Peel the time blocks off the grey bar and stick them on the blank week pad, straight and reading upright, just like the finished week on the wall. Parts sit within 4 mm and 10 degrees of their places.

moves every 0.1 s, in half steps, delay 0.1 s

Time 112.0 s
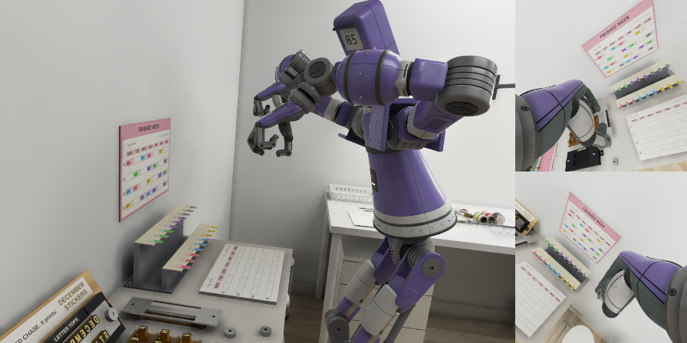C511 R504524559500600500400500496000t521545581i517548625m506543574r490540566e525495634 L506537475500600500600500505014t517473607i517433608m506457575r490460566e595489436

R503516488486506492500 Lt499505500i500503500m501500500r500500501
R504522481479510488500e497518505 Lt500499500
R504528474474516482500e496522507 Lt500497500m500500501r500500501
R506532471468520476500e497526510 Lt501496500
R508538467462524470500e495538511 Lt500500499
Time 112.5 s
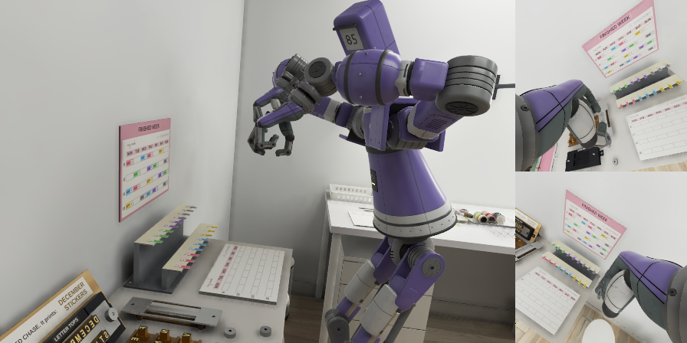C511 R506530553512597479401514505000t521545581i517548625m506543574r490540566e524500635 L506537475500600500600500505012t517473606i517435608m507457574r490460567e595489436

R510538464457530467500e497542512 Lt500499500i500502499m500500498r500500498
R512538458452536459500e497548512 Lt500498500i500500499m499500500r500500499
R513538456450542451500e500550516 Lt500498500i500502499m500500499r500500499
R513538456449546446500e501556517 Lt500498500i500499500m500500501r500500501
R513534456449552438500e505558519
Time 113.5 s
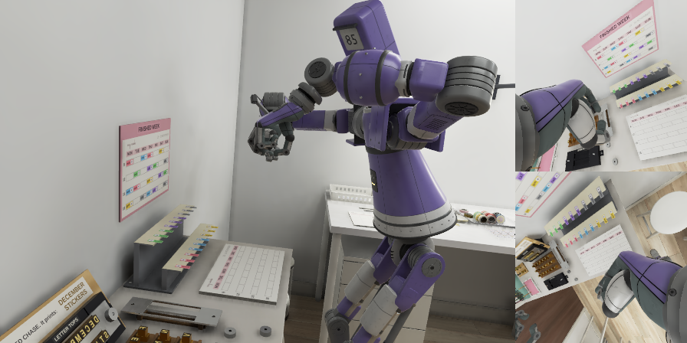C511 R510544530513516402490598514000t521545581i517548625m506543574r490540566e527529643 L506537475500600500600500505009t517470606i518435608m506457574r490460566e595489436

R484536488459572391500e529568522
R479540496461570387500e532564520
R476548504463570379500
R474552512466566379500
R474560519464566375500
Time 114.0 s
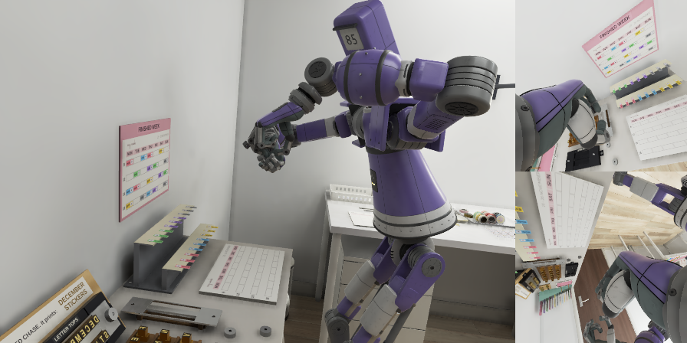C511 R503553530459498409568566468000t521545581i517548625m506543574r490540566e533542647 L506537475500600500600500505009t517470606i518435608m506457574r490460566e595489436

R474566527463564377500
R477570530462560381500e549550520
R479576534462558381500e550548518
R483578539462554386500e550542518
R487578544460554392500e550536518
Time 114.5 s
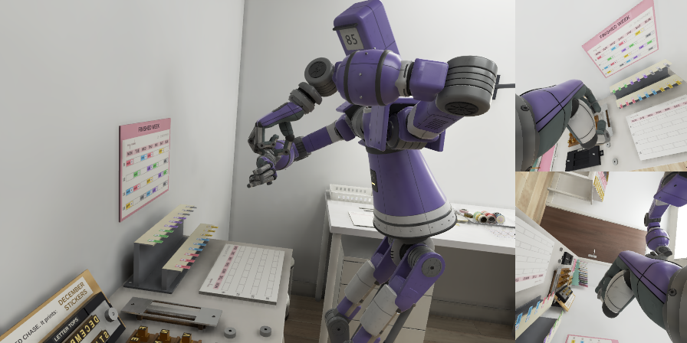C511 R495575539434542438549461422000t521545581i517548625m506543574r490540566e547557654 L506537475500600500600500505009t517470606i518435608m506457574r490460566e595489436

R490578548459554398500
R494576548459552405500
R498574550460548415500e545522515
R500572549464548424500e540516515
R502568550465546430500e538514514
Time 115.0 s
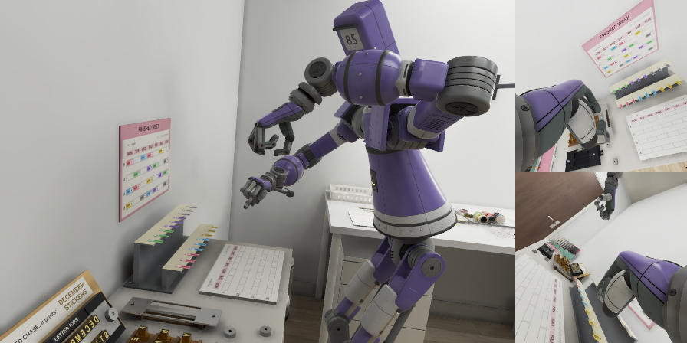C511 R495595552454569444466428439000t521545581i517548625m506543574r490540566e559564658 L506537475500600500600500505009t517470606i518435608m506457574r490460566e595489436

R506564548467542438500e535512512
R507558546471538447500e532508510
R507550542477536458500e527506509
R509542536480532464500e522504506
R508534529484524472500e517504506
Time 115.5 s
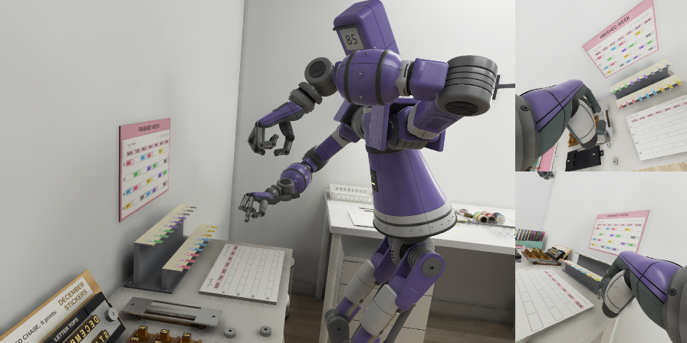C511 R497609563467572439421443475000t521545581i517548625m506543574r490540566e567566660 L506537475500600500600500505009t517470606i518435608m506457574r490460566e595489436

R505524522488518481500e513502506
R504518516491512488500
R502510508495506492500
hold
hold
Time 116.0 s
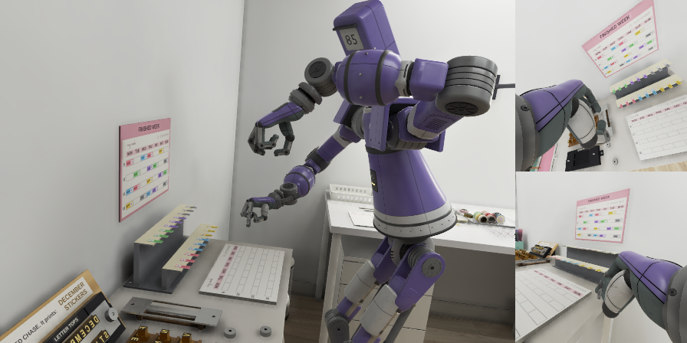C511 R498613566469572437414451487000t521545581i517548625m506543574r490540566e569567661 L506537475500600500600500505009t517470606i518435608m506457574r490460566e595489436

hold
hold
L500502496503498499500
L500506488505492499500
L499510478510484499500
L498516468517478499500
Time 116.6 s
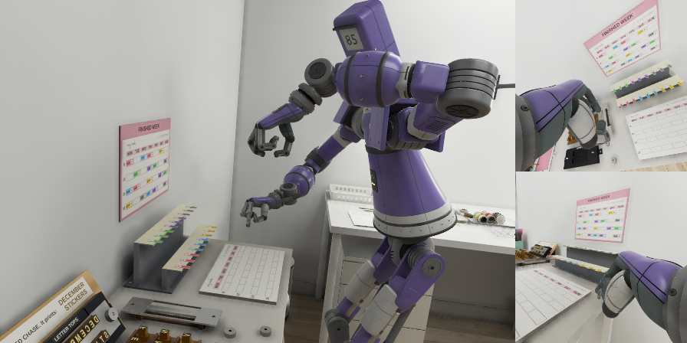C511 R498613566469572437414451487000t521545581i517548625m506543574r490540566e569567661 L506538473500600504599499511009t517470606i518435608m506457574r490460566e596492435

L496526460523472497500
L495538455527464493500e509552485
L495548455531460491500e508558486
L495560457535458489500e503572488
L493574465539456486500e497588489
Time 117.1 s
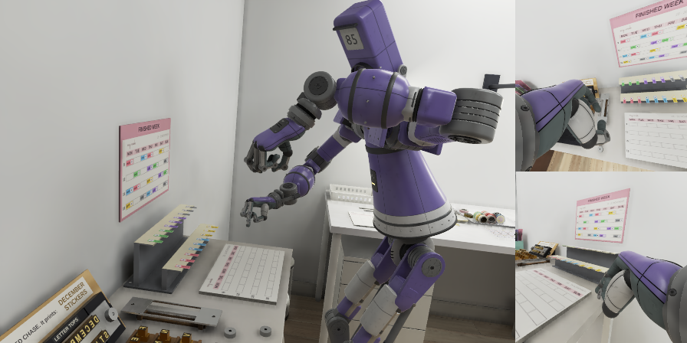C511 R498613566469572437414451487000t521545581i517548625m506543574r490540566e569567661 L505548463501596529591487539009t517470606i518435608m506457574r490460566e598507432

L490590478541454483500e488596497
R500500500 L486604496544454478500e476604502
L481612519543456472500e463606510
L476618544543460468500e450610521
L472622569538464465500e435606533
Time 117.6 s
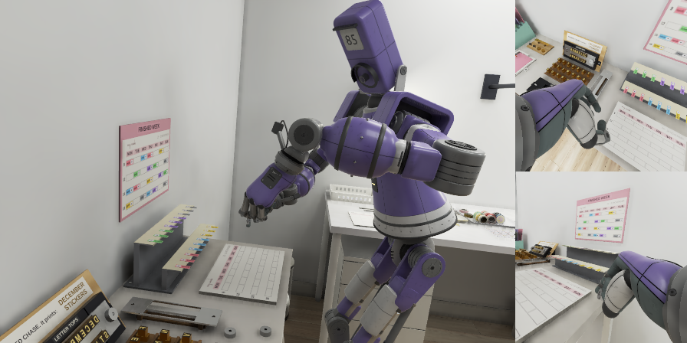C511 R498613566469572437414451487000t521545581i517548625m506543574r490540566e569567661 L501573465501577563565451558009t517470606i518435608m506457574r490460566e590533433

L470622596534470460500e422600544
L467608620526476457500e410584555
L468600642519482458500e398574567
L470584653509488459500e394556578
L478574660499492460500e389542590
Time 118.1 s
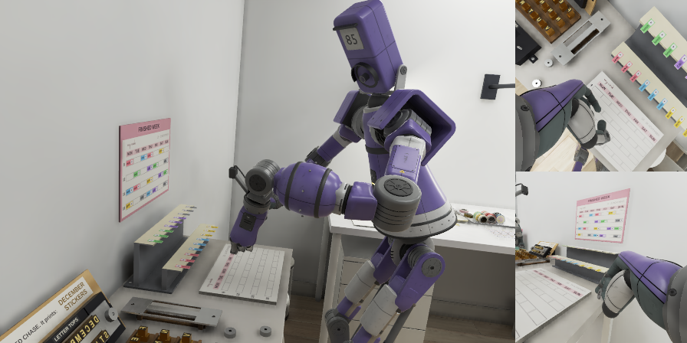C511 R498613566469572438414451487000t521545581i517548625m506543574r490540566e569567661 L493600497512559580529421554009t517470606i518435608m506457574r490460566e567554448

L481556662488496462500e386524599
L487540653478500470500e393508603
L491528642470502477500e399492609
L493516624460502485500e407476612
L493508604453502493500e418466612
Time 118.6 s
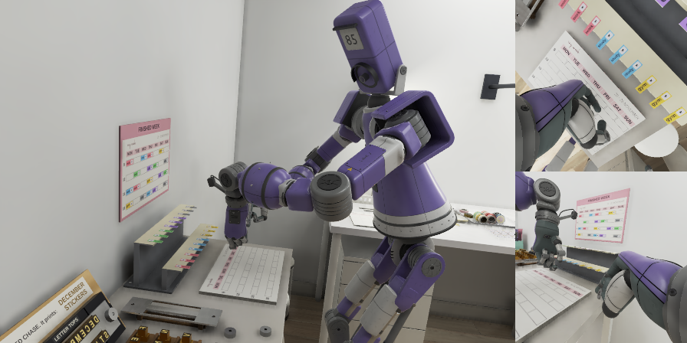C511 R498613566469572437414451487000t521545581i517548625m506543574r490540566e569567661 L490611534527570566508429570009t517470606i518435608m506457574r490460566e540555475

L490500583451502500500e432460608
L488492563449502507500e444456604
L482486545450500514500e456454600
L478480533451500519500e468454591
L475472522454500521500e475456583
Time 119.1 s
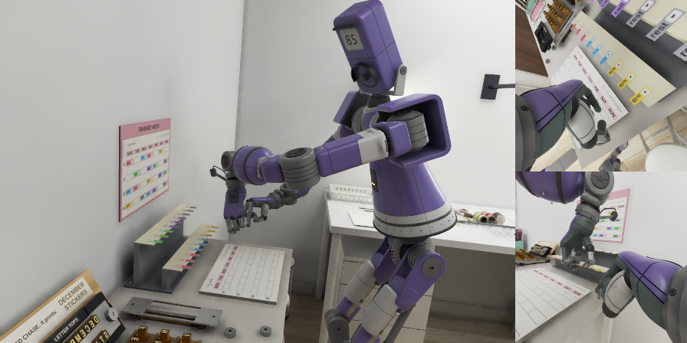C511 R498613566469572437414451487000t521545581i517548625m506543574r490540566e569567661 L486609548521593530512467594009t517470606i518435608m506457574r490460566e526544501

L475470515459500522500e483462574
L473466509463498522500e489466564
L475466506468498522500e493470554
L481470505475498518500e497478540
L486476503483500513500e498484529
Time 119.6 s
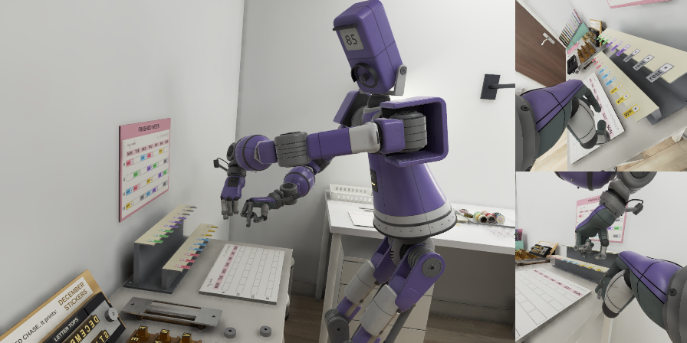C511 R498613567469572437414451487000t521545581i517548625m506543574r490540566e569567661 L479601549503600500514500599009t517470606i518435608m506457574r490460566e524536516

L491486504490500508500e500490519
L495494501495500504500
hold
hold
R498498487 L497506501
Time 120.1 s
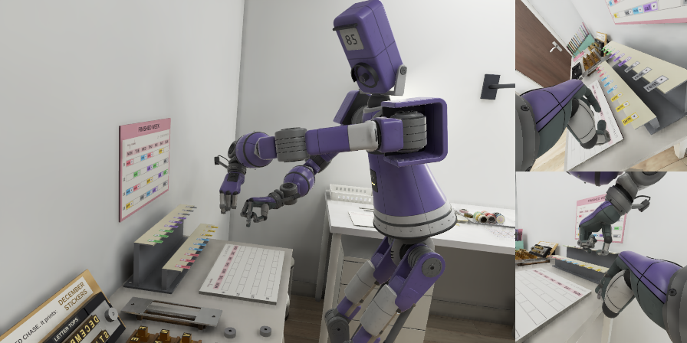C511 R498613566469572437414451487000t521545581i517548625m506543574r490540566e569567661 L478599550500600495514505599009t517470606i518435608m506457574r490460566e524534519

R498498473 L492512502
R495504455500502500500 L486524503
R492510444 L482534506e512528526
R491514438502500501500 L482540503
R492516437e472526450 L484542504
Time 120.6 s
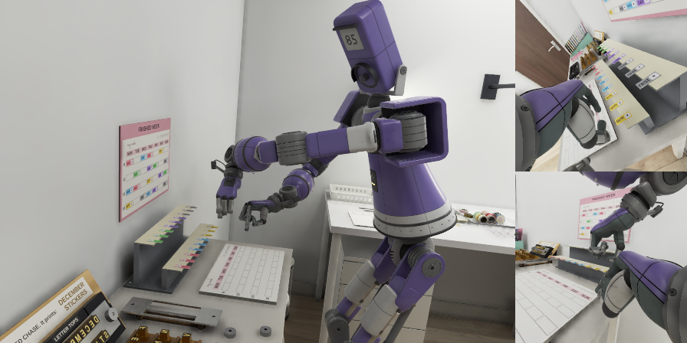C511 R496614555468572438414451487000t521545581i517548625m506543574r490540566e564572653 L474606550500600495514505599009t517470606i518435608m506457574r490460566e526539524

R492518437e473526448 L482540503501500503500
R492518444e481524451 L485536505
R495518457e489520461 L489530503
R498512473 L493518503e514518523
L497512501
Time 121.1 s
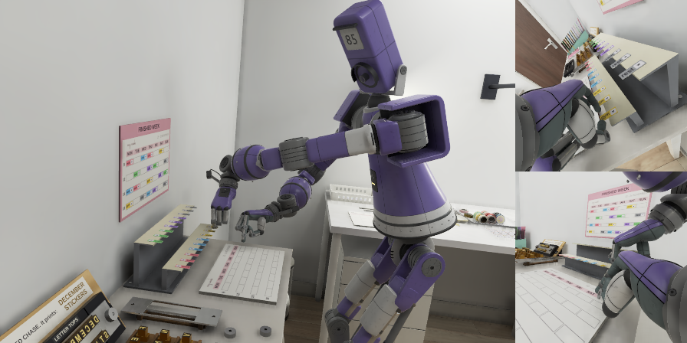C511 R495619543468572438414451487000t521545581i517548625m506543574r490540566e560577642 L471614551499600495514505599009t517470606i518435608m506457574r490460566e530544533

hold
R500500500
hold
Lt500497500i500503500
L503502499t500495500i500505500
L503504499i500505500
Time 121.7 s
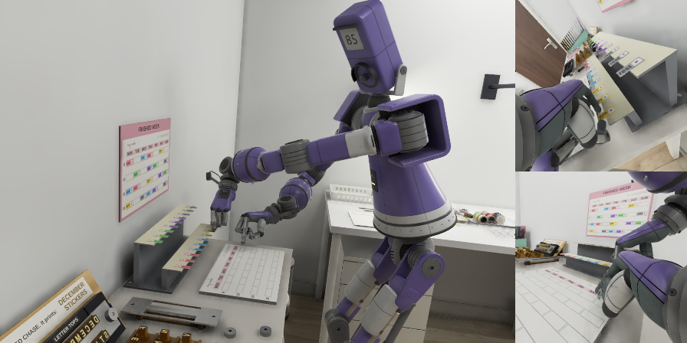C511 R495619542468572438414451487000t521545581i517548625m506543574r490540566e560578642 L471614551499600495514505599006t517468606i518438608m506457574r490460566e530545533

Li501505500
Lt501500500i501505500
Lt500503500i500501500
Lt500500499i500502498m500500499r500500499
L500502500m500500497r500500497
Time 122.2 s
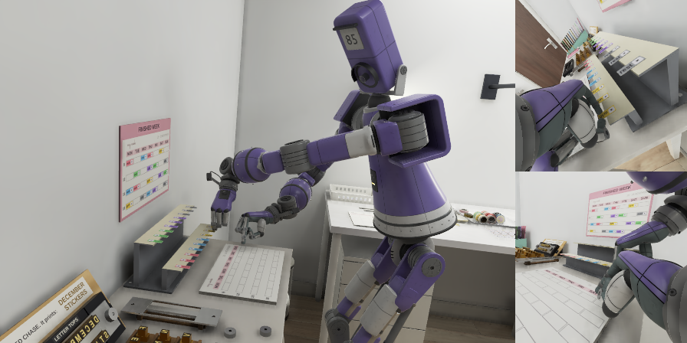C511 R495619542468572438414451487000t521545581i517548625m506543574r490540566e560578642 L471615551499600495514505599004t517468606i518442608m506457574r490460566e530545533

Lt500498499i500503499
Lm500500497r500500497
Lm500500497r500499498
Lr500499498
Lr500499498
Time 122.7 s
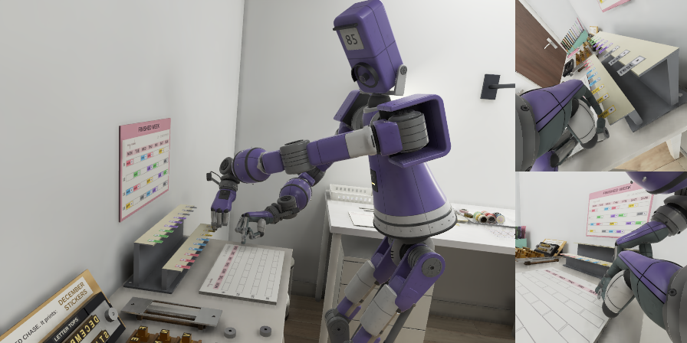C511 R495619542468572438414451487000t521545581i517548625m506543574r490540566e560578642 L471615551499600495514505599002t517466606i518442608m507457569r490459561e530545532

hold
L500496500
L500490500
L504486498500506500500t500499500i500503499
L510482492498516499500t500498500m500499499
L517480475498534499500
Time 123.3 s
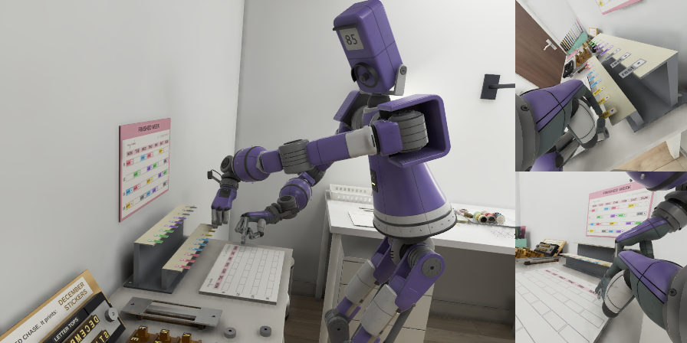C511 R495619542468572438414451487000t521545581i517548625m506543574r490540566e560578642 L472612550499600495519505598001t517466606i519444608m507457568r490459560e528544527

L523478462498548499500
R501500498 L526484450498560499500t500498499i500503499e485476367
R503500499 L529490445499570497500e495470366
L530504443499576497500e509472370
L531514444499578497500e521476377
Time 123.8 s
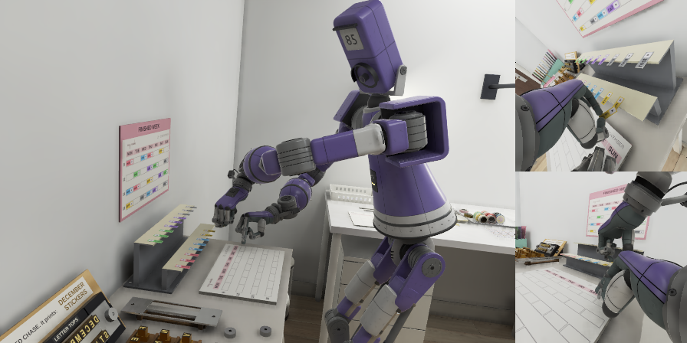C511 R495619542468572438414451487000t521545581i517548625m506543574r490540566e560578642 L478609538496600494567507574001t517466606i519444608m507456568r490459560e526538494

L533530457499578497500e526482396
R500502500 L534544467498580496500e529490410
R500502500 L536548480498578499500e531494425
L535544489498574499500e530494439
R500502500 L534538495499566497500e526496450
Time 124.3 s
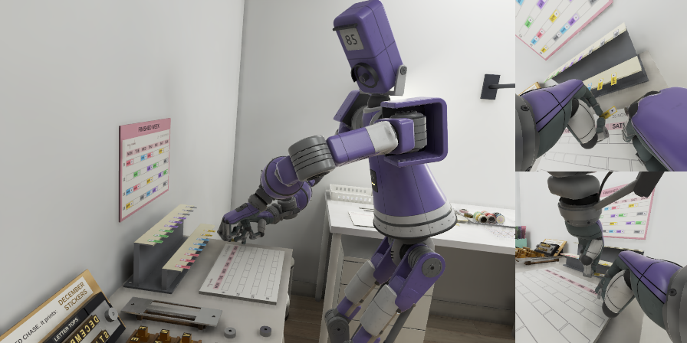C511 R495619542468572438414451487000t521545581i517548625m506543574r490540566e560578642 L487619530494600495599506515001t517466606i519444608m507456568r490459560e533535473

L528532496499554497500e520498463
L520522498500534500500e515498476
L513514498502518501500
hold
L503504499
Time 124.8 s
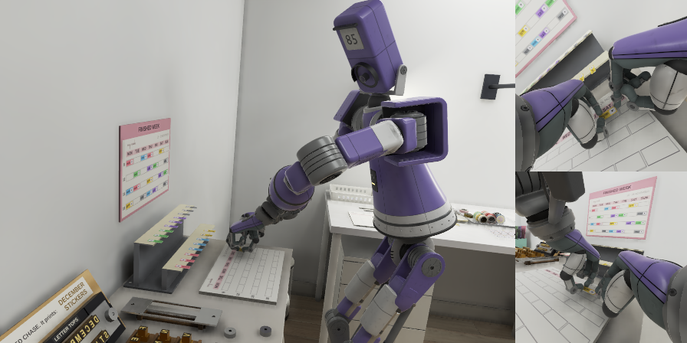C511 R495619542468572438414451487000t521545581i517548625m506543574r490540566e560578642 L492624530494600497599506486001t517466606i519444608m507456568r490459560e536536467

hold
hold
R497504486 L498502499
R494508475 L497506498
R495512474 L497512498498502499500
R495514481 L496514500500504500500
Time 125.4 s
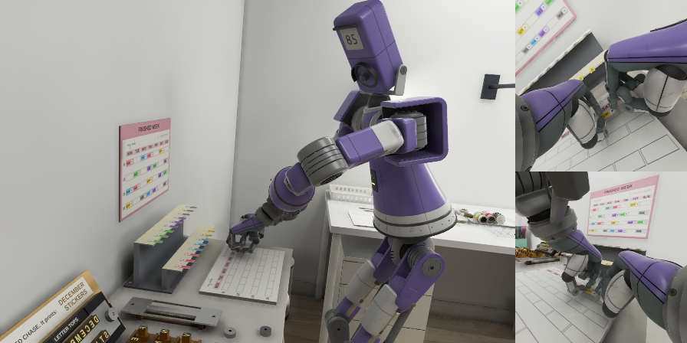C511 R494620539468572438414451487000t521545581i517548625m506543574r490540566e560580638 L492625529494600497599506487001t517466606i519444608m507456568r490459560e536536467

R499518490 L499512502500504500500
R501518498 L500508500
R501520503
R500520504
R501516503i500499500
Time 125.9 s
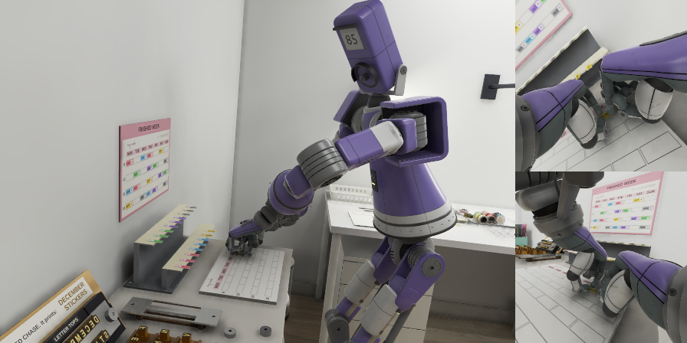C511 R494624537468572438414451487000t521545581i517548625m506543574r490540566e561582635 L491628529494600497599505484000t517465606i519444608m507456568r490459560e536538468

hold
hold
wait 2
Lt500499500i500502499
Lt500499500i500501500
Lt500501500i500499500
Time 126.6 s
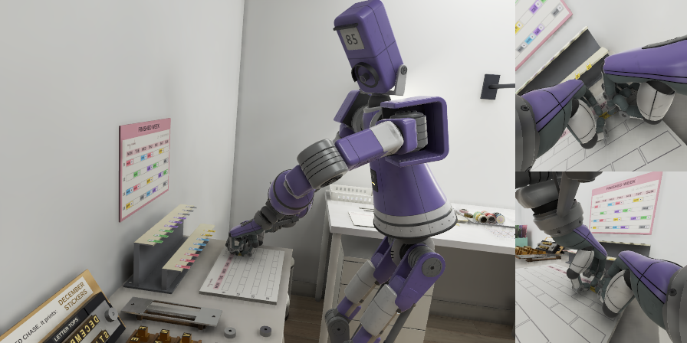C511 R494625537468571437414450487000t521544580i517548625m506543574r490540566e562582635 L491627529494600497599505485000t517465606i518444608m507456568r490459560e536538468

Lt500502500i500498500
Lt500503500i500497500
Ri500498499 Lt500504500i499496500
Lt500506501i499492499m500500502r500500502
Lt500503501i499493500m500501504r500501503
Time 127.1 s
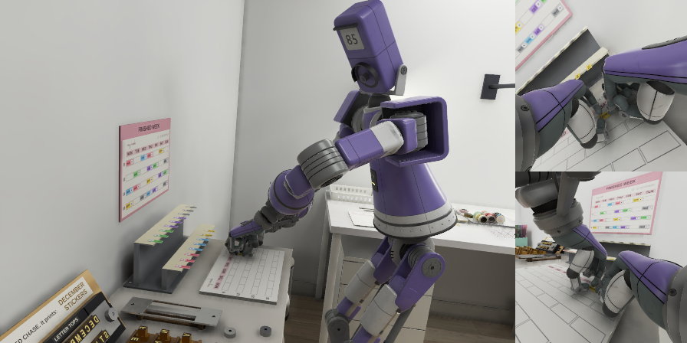C511 R494625537468571437414450487000t521544580i517548624m506543574r490540566e562582635 L492627529494600497599505485007t517469606i518439608m507456568r490459561e536538468

Ri499500500 Lt500501500r500501504
Li500499500m500500504r500501503
L500500500r500500502
Ri500499500 L505498499
L507494497r500500501
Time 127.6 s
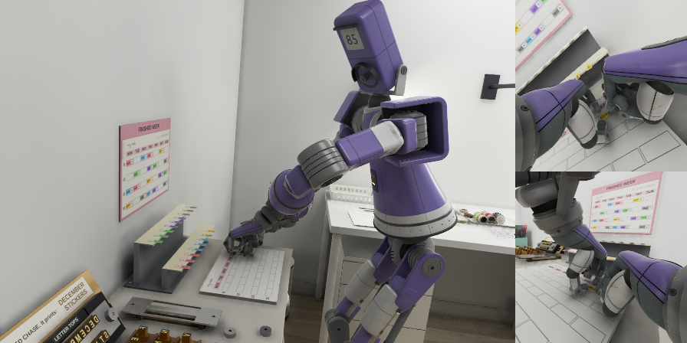C511 R494625537468571437414450487000t521544580i517549625m506543574r490540566e562582635 L492627529494600497599505484010t517470606i518435608m507456573r490460565e537538467

Ri500498499 L504486498m500500501
R499506502 L498480499500496500500
R500492504 L487478502500484500500
R500484504e484486514 L477474503500468500500e483492520
R499486502i500497499 L470464507502446501500e474496538
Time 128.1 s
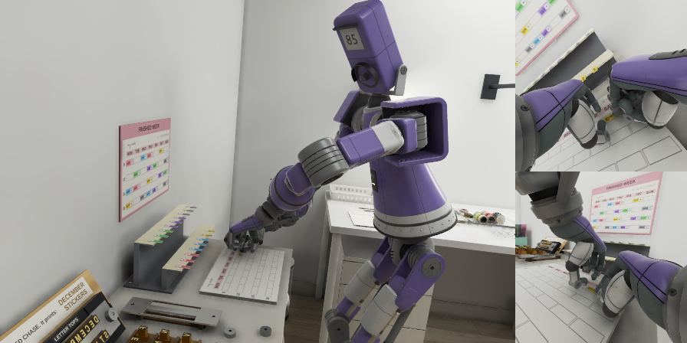C511 R494623538468572438414451487000t521544580i517547624m506543574r490540566e561581637 L490622529494600496600506495010t517470606i518435608m507456574r490460566e536536468

R499494502 L466456510502430501500e471500552
Ri500499500 L464452513502418501500e468506565
R502498497i500501501 L465454519502416501500e468508576
R509494489i500502501 L467458527502414501500e469512589
R518488478 L463466534502414501500e473516603
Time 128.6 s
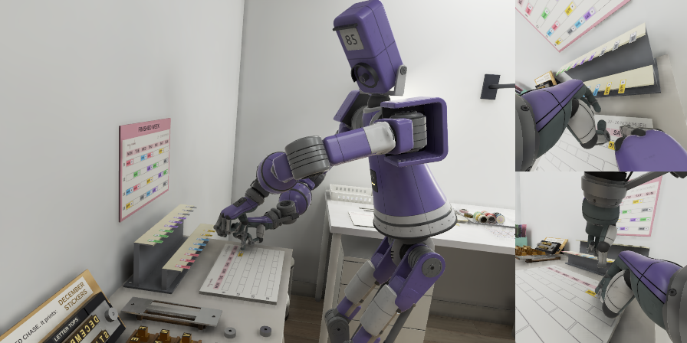C511 R495622537468572438414451487000t521544580i518547624m506543574r490540566e560580637 L481611533496600495580506560010t517470606i518435608m507456574r490460566e528537484

R531488465 L458484538502414501500e478524618
R539492456 L458502535500418500500e488528624
R544492450 L461516530500424500500e498528627
R543494449 L466522521501436503500
R542496450 L478522510501458503500
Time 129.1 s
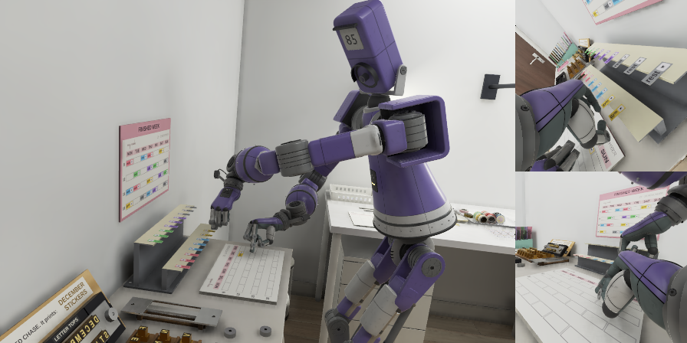C511 R504619527468572438414451487000t521544580i518548625m506543574r490540566e561584631 L472611541499600495524505597010t517470606i518435608m507456574r490460566e526543514

R540498454 L485518505499476502500
R531502465 L491516499
R518502478 L494514499
R508502491
hold
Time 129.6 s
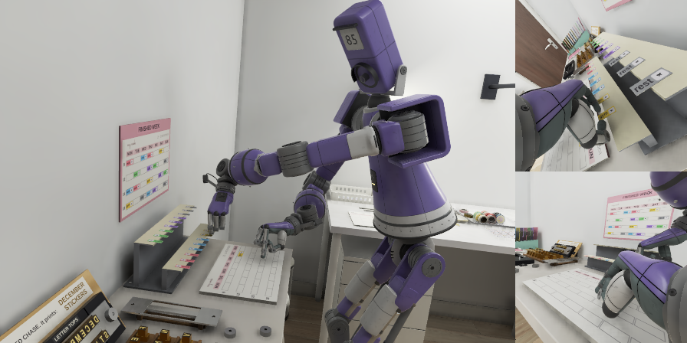C511 R511619519468572438414451487000t521544580i518548625m506543574r490540566e564587625 L470615541499600495513505599010t517470606i518435608m507456574r490460566e527545523

hold
Lt500499500i500502500
Lt500495500i500505500
hold
Li500505500
Lt500502500i500505500
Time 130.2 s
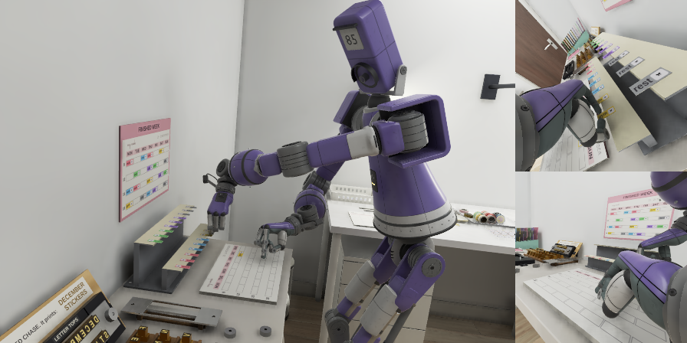C511 R511619519468572438414451487000t521544580i518548625m506543574r490540566e564587625 L470615541499600494513506599004t517467606i518439608m507456574r490460566e527545523

Lt500504500i500505500
Lt500502500i500501500
Lt500498499i500501498m500500498r500500499
Lm500500497r500500497
Li501502499m500500497
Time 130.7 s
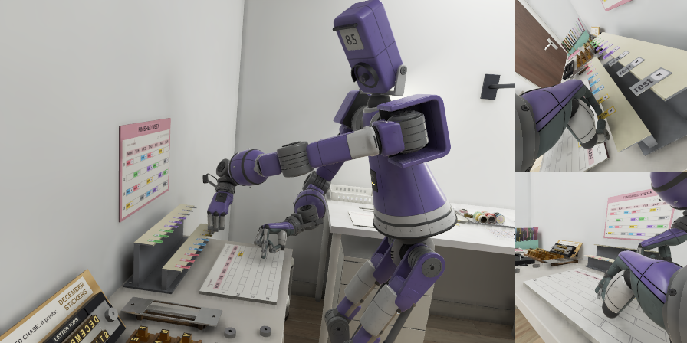C511 R511619519468572438414451487000t521544580i518548625m506543574r490540566e563587625 L470615541499600494513506599003t517467606i519443607m507456573r490460565e527545523

Li500502500m500500497r500500497
L500498500m500500497r500499498
L500492500r500499498
L505484496500506500500t500499500i500502499
L513478487500514500500
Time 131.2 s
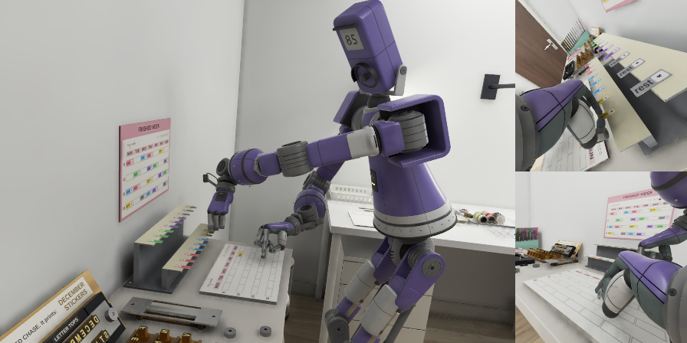C511 R511619519468572438414451487000t521544580i518548625m506543574r490540566e564587625 L470614541499600495514506599002t517467605i519444607m507456569r490459561e527545522

L524478468500528500500t500498500
L533480450500542500500i500502500
L544484435498556499500e504474362
R500498500 L552492426498568496500t501498499e516466353
L558502423498574496500e533466354
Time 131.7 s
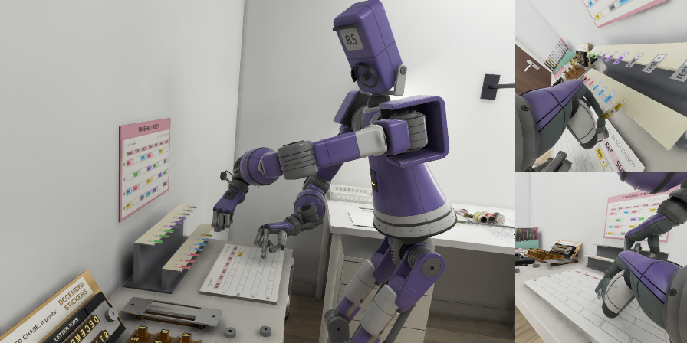C511 R511619519468572438414451487000t521544580i518548625m506543574r490540566e563587625 L477608530497600494546507588001t517466606i519444608m507456569r490459561e526541497

L565514425499578497500i501503499e549472357
L567522428499580497500e562472367
L569532437499580497500e572478382
R500502500 L568538445498578496500e576484398
L564542459499576497500e574488416
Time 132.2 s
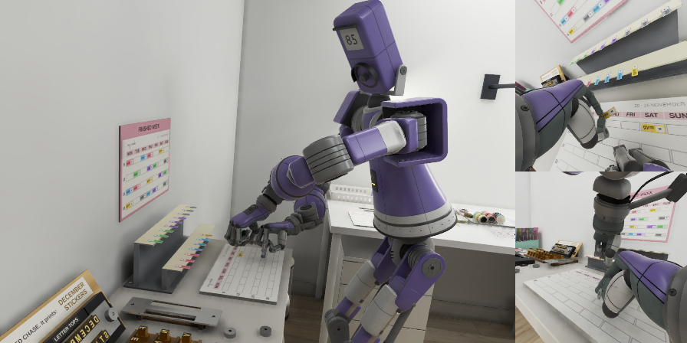C511 R511619519468572438414451487000t521544580i518548625m506543574r490540566e563587625 L495615511495600495595507532000t518466606i519444608m507456569r490459561e543533458

R500502500 L558544470499570497500e565492434
L549540481501558498500e561506450
L538532488500540500500e549516466
L526524492500522500500e530514481
R500502500 L514514497
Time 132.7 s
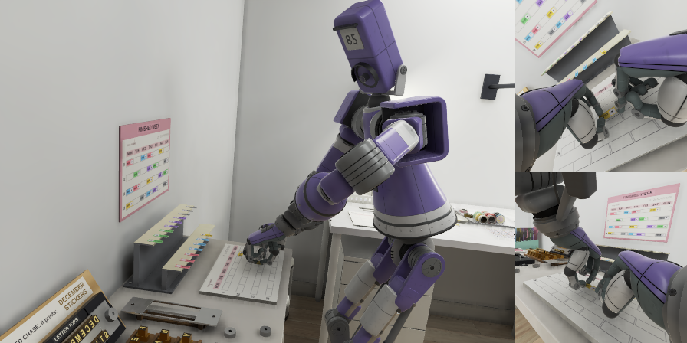C511 R511619519468572438414451487000t521544580i518548625m506543574r490540566e563587625 L506623506494600496599506489000t518466606i519444608m507456569r490459561e555534447

L504506500
hold
hold
hold
R497502486e491498488 L498504499
R495506474 L496506500
